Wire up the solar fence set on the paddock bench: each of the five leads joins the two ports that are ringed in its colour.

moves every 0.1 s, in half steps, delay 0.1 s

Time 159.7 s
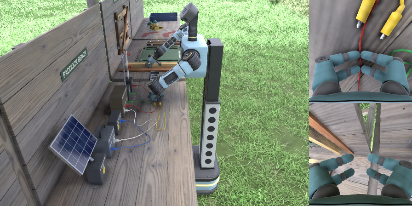C530 R476710798441571538463518409025t519480609i519521609m481521609r481479610e567634809 L496749698500600500410500456000t519507609i519491609m481492609r481508609e500681622

Lt500495500i500505500m500505500r500495500
Lt500500499i500501500m500505500r500495500
Lt500500499m500506499r500494499
Lt500495496i500507495m500507495r500493495
Lt500488490i500516485m500516484r500484484
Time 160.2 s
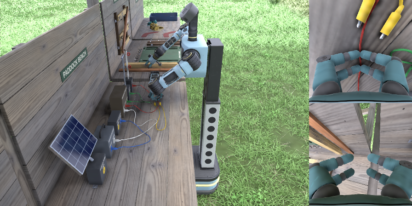C530 R476710798441571538463518409025t519480609i519521609m481521609r481479610e567634809 L496748698500600500410500456000t519507610i519492610m481494611r481507611e500680622

Lt500483483i500523475m500522473r500477473
Lt500483482i500523472m500523471r500476471
Li500523474m500523473r500477473
Lt500484484
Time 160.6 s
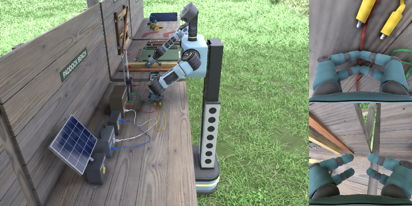C530 R476710798441571538463518409025t519480609i519521609m481521609r481479610e567634809 L496749698500600500410500456000t519505609i519494609m481495609r481505609e500681622

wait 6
L501496498
L499476497
L496452499
L487426508500504500500
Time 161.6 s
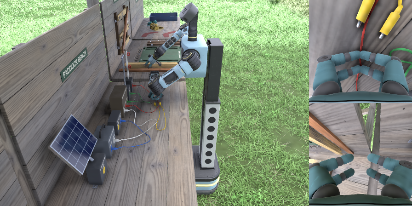C530 R476710798441571538463518409025t519480609i519521609m481521609r481479610e567634809 L495747698500600500410500456000t519505608i519494608m481495609r481505609e499680622

L473414522500510500500
L453426543500520500500
L437452563500530500500
L430490573500534500500
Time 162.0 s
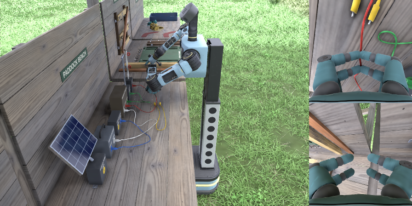C530 R476710798441571538463518409025t519480609i519521609m481521609r481479610e567634809 L490734702500600500407500463000t519505608i519494608m481495609r481505609e496675625

L430520571500534500500
L447550553502530501500
L465568534501524503500
L484570515
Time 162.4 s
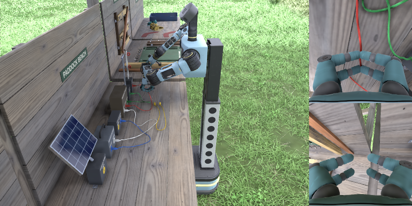C530 R476710798441571538463518409025t519480609i519521609m481521609r481479610e567634809 L478738714501600499402501481000t519505608i519494608m481495609r481505609e496671639

L494560504
L499538497501502503500
hold
hold
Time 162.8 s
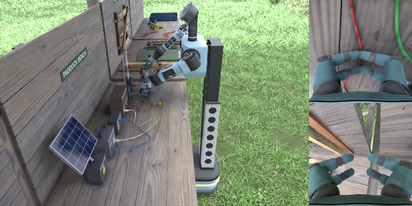C530 R476710798441571538463518409025t519480609i519521609m481521609r481479610e567634809 L477747715500600500401500486000t519505608i519494608m481495609r481505609e499674644

hold
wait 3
L503498497
hold
hold
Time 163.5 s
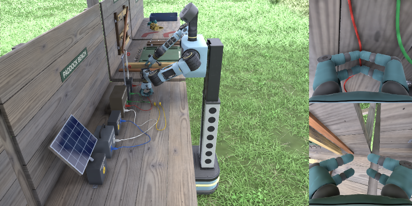C530 R476710798441571538463518409025t519480609i519521609m481521609r481479610e567634809 L477747715500600500401500486000t519505608i519494608m481495609r481505609e499675644

L501500496
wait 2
L499492515
L496488530
L494492540
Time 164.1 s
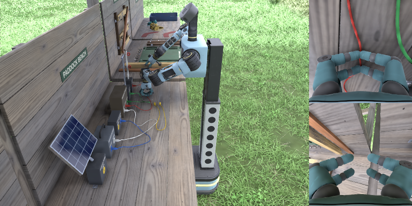C530 R476710798441571538463518409025t519480609i519521609m481521609r481479610e567634809 L477747716500600500401500486000t519505608i519494608m481495609r481505609e500674644

L495502538
L498506525
L500504511
hold
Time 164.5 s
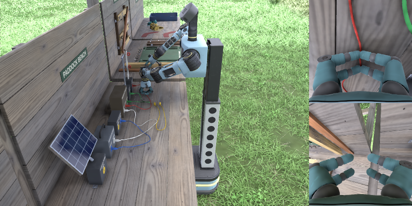C530 R476710798441571538463518409025t519480609i519521609m481521609r481479610e567634809 L475747722500600500401500486000t519505608i519494608m481495609r481505609e503673653

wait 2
Li500522475m500522474r500478474
Lt500491490i500515484m500515483r500485483
Lt500506497i500499495m500498495r500502495
Lt500515500i500485500m500484500r500515500
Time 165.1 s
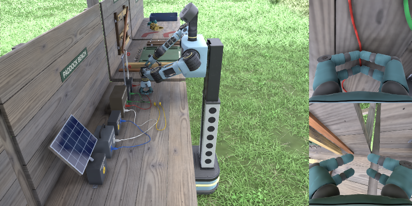C530 R476710798441571538463518409025t519480609i519521609m481521609r481479610e567634809 L475747723500600500401500486000t519505608i519494608m481495609r481506609e503673654

Lt500517502i500482502m500482501r500518501
Lt500514502i500483503m500483502r500517502
Lt500506501i500492501m500492501r500508501
Li500498500m500498500r500502500
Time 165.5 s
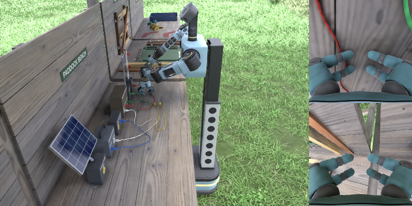C530 R476710798441571538463518409025t519480609i519521609m481521609r481479610e567634809 L475747723500600500401500486029t519523609i519478609m481478609r481522609e503673653

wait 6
L503494497
L501476496
L503454491
L513436464500502500500e464480440
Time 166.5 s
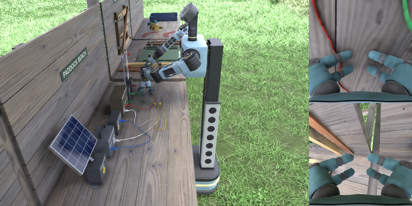C530 R476710798441571538463518409025t519480609i519521609m481521609r481479610e567634809 L475746723500600500401500486030t519523609i519477609m481477609r481523609e502673653

L526434433500504500500
L536448400500506500500
L543468379501508498500
L546484370499508497500
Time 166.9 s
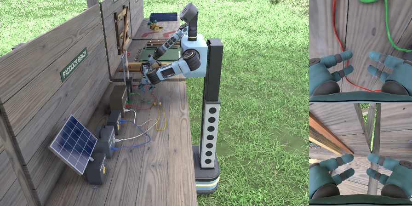C530 R476710798441571538463518409025t519480609i519521609m481521609r481479610e567634809 L479736714499600500401499487030t519523609i519477609m481477609r481523609e496670639

L549492369499510497500
L548496371499510497500
L545498378499508497500
L541498391498506499500
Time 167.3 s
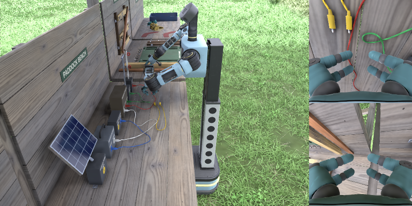C530 R476710798441571538463518409025t519480609i519521609m481521609r481479610e567634809 L486734692499600501400499493030t519523609i519477609m481477609r481523609e494671615

L535498406
L528498427
L521500446497502497500
L512500466
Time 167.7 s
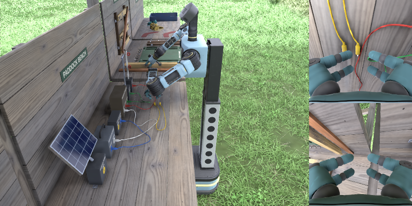C530 R476710798441571538463518409025t519480609i519521609m481521609r481479610e567634809 L492733675499600501400499495030t519523609i519477609m481477609r481523609e498670599

hold
hold
L503500499500500500500
L503500499
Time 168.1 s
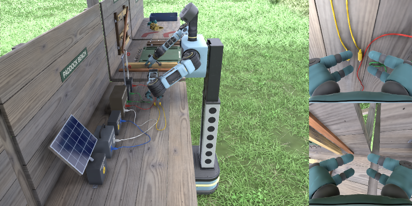C530 R476710798441571538463518409025t519480609i519521609m481521609r481479610e567634809 L494733671500600500400500496030t519523609i519477609m481477609r481523609e500669596

L503502499
L503520499t500496498i500506497m500506497r500494497
L504540501500498500500t500498500i500502500m500502500r500498500
L504554501t500495497i500508496m500508496r500492496
L506558502500496500500t500500501i500500501m500500501r500500501
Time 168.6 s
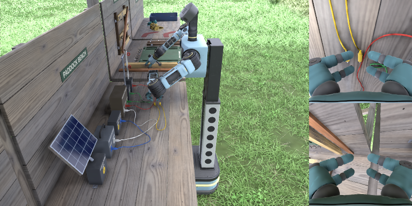C530 R476710798441571538463518409025t519480609i519521609m481521609r481479610e567634809 L494736672500600500400500496024t519521608i519480608m481480608r481520608e500671596

L504552499i500499501m500499501
L504542499
L511524498i500498502
L522510499m500499501r500501501
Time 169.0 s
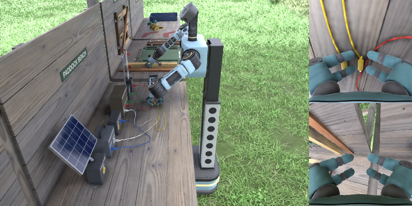C530 R476710798441571538463518409025t519480609i519521609m481521609r481479610e567634809 L494745672500600500400500494024t519520609i519481608m481481608r481519608e501674598

L528502499
L530500500
L530500500
L528496499
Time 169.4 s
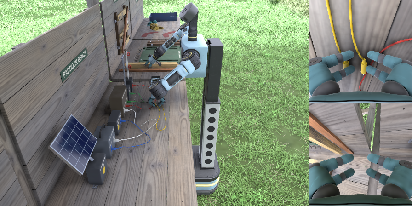C530 R476710798441571538463518409025t519480609i519521609m481521609r481479610e567634809 L498747672500600500400500494025t519520609i519480609m481480609r481520609e502676598

L518478498r500501500
L506458496
L498444495
L498442495
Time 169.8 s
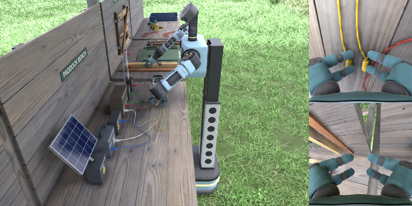C530 R476710798441571538463518409025t519480609i519521609m481521609r481479610e567634809 L501744672500600500400500494025t519520609i519480609m481480609r481521609e502675597

L498450493
L500462494
L499476496
hold
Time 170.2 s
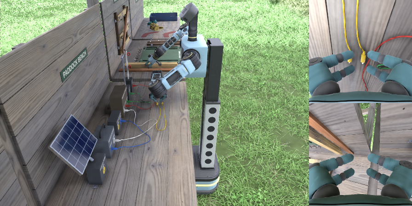C530 R476710798441571538463518409025t519480609i519521609m481521609r481479610e567634809 L500735671500600500400500494025t519520609i519480609m481480609r481521609e501672595

hold
hold
L496522499t500502500i500498500m500498500r500502500
L491546497500496500500
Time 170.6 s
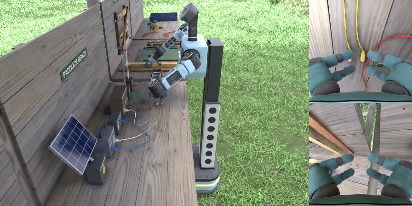C530 R476710798441571538463518409025t519480609i519521609m481521609r481479610e567634809 L500734671500600500400500494025t519521609i519480609m481480609r481521609e501671595

L491566497500494500500m500498500r500501500
L494568498502494501500e508518507
L499560497
L501546498
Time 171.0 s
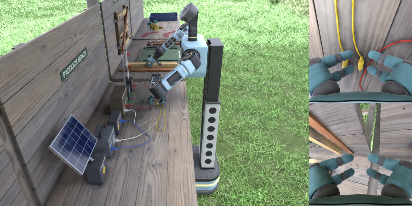C530 R476710798441571538463518409025t519480609i519521609m481521609r481479610e567634809 L499744671501600500400501491029t519522609i519478610m481478609r481523609e502674596

L503526499
hold
hold
hold
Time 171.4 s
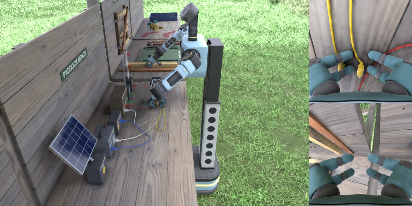C530 R476710798441571538463518409025t519480609i519521609m481521609r481479610e567634809 L498748671500600500400500491029t519522609i519478609m481478609r481522608e503676597

Lt500495500i500505500m500505500r500496500
hold
Lt500495500
Lt500495501i500504501m500504501r500501501
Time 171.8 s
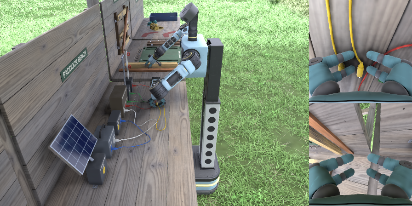C530 R476710798441571538463518409025t519480609i519521609m481521609r481479610e567634809 L498748671500600500400500491021t519518609i519482608m481482609r481521608e503676597

L505504498t500496501i500504501m500504501
Lt500495501i500504501m500505501
Lt500495500i500505500m500505500
Lt500495500i500505500m500505500
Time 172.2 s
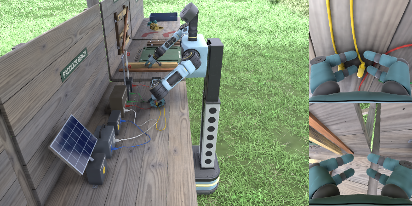C530 R476710798441571538463518409025t519480609i519521609m481521609r481479610e567634809 L498748671500600500400500491011t519513609i519486609m481486609r481522608e503676597

Lt500495500i500505500m500505500
Lt500495500i500504500m500505500
Lt500495500i500504500m500505500
Lt500495500i500505500m500505500
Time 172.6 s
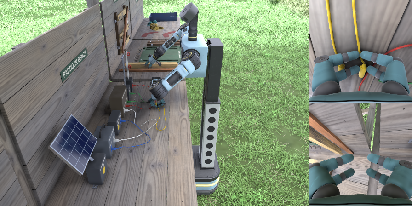C530 R476710798441571538463518409025t519480609i519521609m481521609r481479610e567634809 L498748671500600500400500491001t519507609i519490609m481492609r481522608e503676597

Lt500501500i500500501m500505500
Lt500496497i500506496m500505496r500495498
Lt500490491i500515487m500513487r500483490
Lt500484485i500522477m500519477r500476480
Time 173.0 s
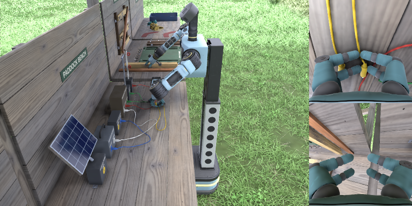C530 R476710798441571538463518409025t519480609i519521609m481521609r481479610e567634809 L498748671500600500400500491000t519507609i519491609m481496609r481521608e503676597

Lt500484484i500523475m500520476r500475478
Li500522476
Lt500486487i500520478m500519478
Li500520479r500477480
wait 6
L503500499
L503492499
L503484499
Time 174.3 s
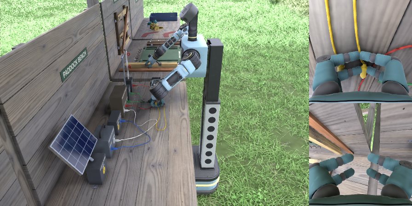C530 R476710798441571538463518409025t519480609i519521609m481521609r481479610e567634809 L498749671500600501400500491000t519504606i519494606m481497607r481519607e503676597

L503470499
L503460497
L501450496
L503444499
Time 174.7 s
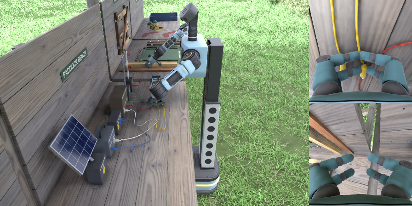C530 R476710798441571538463518409025t519480609i519521609m481521609r481479610e567634809 L499745671500600500400500491000t519504606i519494606m481497607r481519607e502674596

L501446498
L501454498
L503470499
hold
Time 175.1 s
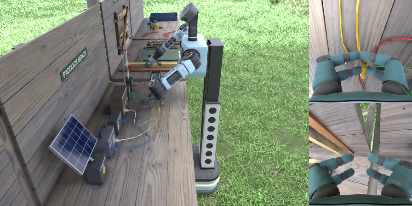C530 R476710798441571538463518409025t519480609i519521609m481521609r481479610e567634809 L498736671500600501400500491000t519504606i519494606m481497607r481519607e501671595

hold
hold
hold
L503510480
L505522463
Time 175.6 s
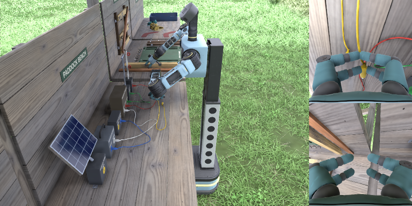C530 R476710798441571538463518409025t519480609i519521609m481521609r481479610e567634809 L499734671500600500400500491000t519504606i519494606m481497607r481519607e501671595

L508534448
L509540446
L508548458
L504552476
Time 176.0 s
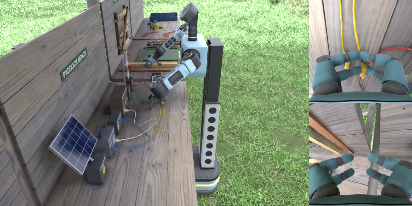C530 R476710798441571538463518409025t519480609i519521609m481521609r481479610e567634809 L499739664500600500400500491000t519504606i519494606m481497607r481519607e504671589

L502548494
L501536504
L502520507
hold
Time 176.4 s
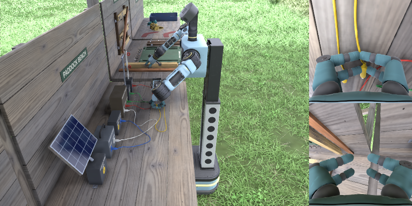C530 R476710798441571538463518409025t519480609i519521609m481521609r481479610e567634809 L500747662500600500400500491000t519504606i519494606m481497607r481519607e506673588

hold
hold
Lt500487488m500519479
Lt500494493i500513487m500512487r500481486
Lt500507500i500498498m500496498r500493497
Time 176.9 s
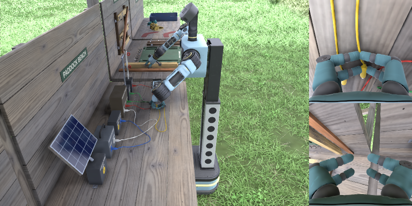C530 R476710798441571538463518409025t519480609i519521609m481521609r481479610e567634809 L500748663500600500400500491000t519504606i519494606m481497607r481519607e506674589

Lt500517502i500485502m500483502r500502501
Lt500518503i500482503m500481502r500504502
Lt500516503i500484503m500482502r500506503
Lt500506501i500493501m500492501r500504502
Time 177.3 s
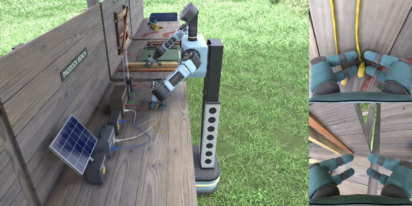C530 R476710798441571538463518409025t519480609i519521609m481521609r481479610e567634809 L500748663500600500400500491018t519518608i519484608m481484608r481519607e506674589

Lt500501500i500498500m500498500
Li500501500
hold
Lt500499500m500501500
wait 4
L501502498
L501506498
hold
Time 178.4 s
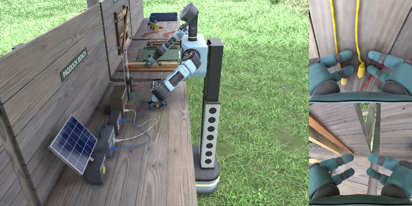C530 R476710798441571538463518409025t519480609i519521609m481521609r481479610e567634809 L500748663500600500400500491029t519522609i519477609m481477609r481523609e506674589

hold
hold
Lt500495500i500505500m500505500r500495500
hold
hold
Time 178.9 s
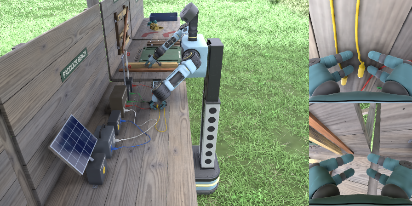C530 R476710798441571538463518409025t519480609i519521609m481521609r481479610e567634809 L500748663500600500400500491027t519521609i519478609m481478609r481522609e506674589

Lt500496501i500504501m500504501r500496501
Lt500496501i500504501m500504501r500496501
Lt500496501i500504501m500504501r500496501
Lt500495500i500505500m500505500r500495500
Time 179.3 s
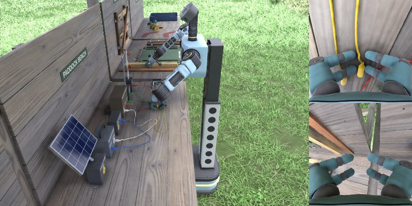C530 R476710798441571538463518409025t519480609i519521609m481521609r481479610e567634809 L500748663500600500400500491016t519515609i519484609m481484609r481517609e506674589

Lt500495500i500505500m500505500r500495500
Lt500495500i500505500m500500501r500501500
Lt500495500i500504500m500499500r500501500
Lt500495500i500505500
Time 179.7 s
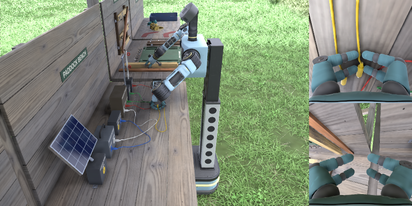C530 R476710798441571538463518409025t519480609i519521609m481521609r481479610e567634809 L500748663500600501400500491005t519510609i519489609m481487609r481514609e506674589

Lt500495500
Lt500500501i500501500
Lt500494495i500510492m500511493r500489493
Lt500488488i500519482m500520483r500480483
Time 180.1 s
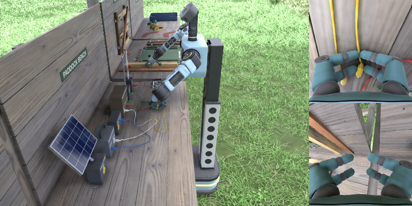C530 R476710798441571538463518409025t519480609i519521609m481521609r481479610e567634809 L500748663500600500400500491000t519507609i519490609m481486609r481515609e506674589

Lt500484483i500523474m500524475r500476475
Lt500485485i500522476m500522478r500478477
Lt500487488i500520479m500521479r500478478
hold
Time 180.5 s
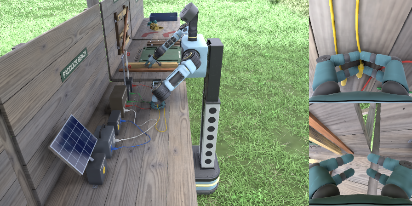C530 R476710798441571538463518409025t519480609i519521609m481521609r481479610e567634809 L500749663500600500400500491000t519504606i519494606m481490606r481512607e506674589

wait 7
L503500499
L503492499
L503484499
L501472498
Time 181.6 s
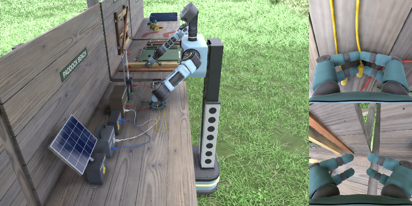C530 R476710798441571538463518409025t519480609i519521609m481521609r481479610e567634809 L500748663500600500400500491000t519504606i519494606m481490606r481512607e506674589

L501460498
L501450498
L503444497
L503446499
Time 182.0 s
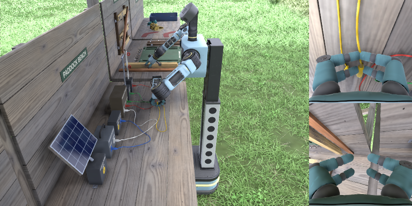C530 R476710798441571538463518409025t519480609i519521609m481521609r481479610e567634809 L500741663500600500400500491000t519504606i519494606m481490606r481512607e506672588

L503454499
L503470499
hold
hold
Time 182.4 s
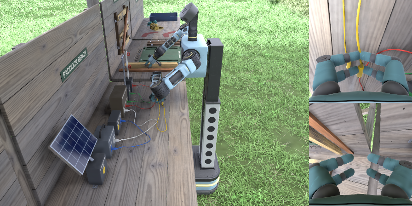C530 R476710798441571538463518409025t519480609i519521609m481521609r481479610e567634809 L500734663500600500400500491000t519504606i519494606m481490606r481512607e505669587

hold
L491496478504490506500
L481492453507480511500
L466490418507460511500
L457490394504440506500
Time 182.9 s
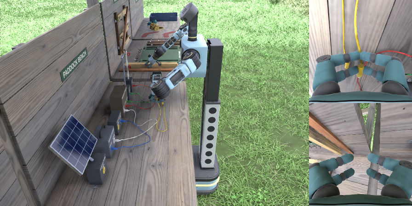C530 R476710798441571538463518409025t519480609i519521609m481521609r481479610e567634809 L498733660497600502401498486000t519504606i519494606m481490606r481512607e507667583

L453490381503424503500
L453490381504416506500
L453488388505412510500
L453486394507412515500
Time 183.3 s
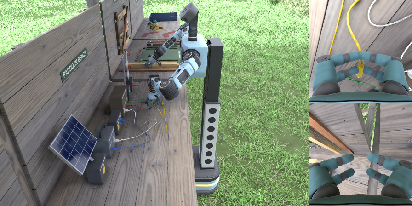C530 R476710798441571538463518409025t519480609i519521609m481521609r481479610e567634809 L490732641493600503415496448000t519504606i519494606m481490606r481512607e519661569

L451486398507414522500
L451486398508416524500
L450488395506418508500
L449492393505424487500
